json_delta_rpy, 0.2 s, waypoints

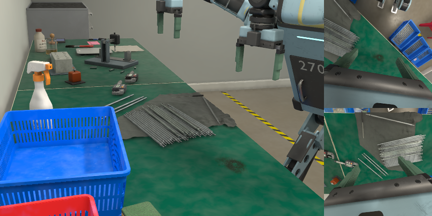R 384 -479 284, 0 0 -100, 21 98 0, 110. L 430 -50 233, 0 0 -100, -5 100 0, 110. Camera 1321 564 485, -62 -71 -33, -76 65 2

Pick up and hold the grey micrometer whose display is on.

{"right": {"position": {"x": 0.1, "y": 0.2, "z": 0.3}, "rotation": {"roll": 0.0, "pitch": 0.0, "yaw": -23.5}}, "left": {"position": {"x": -0.2, "y": -0.1, "z": 0.0}, "rotation": {"roll": 0.0, "pitch": 0.0, "yaw": 11.0}}}
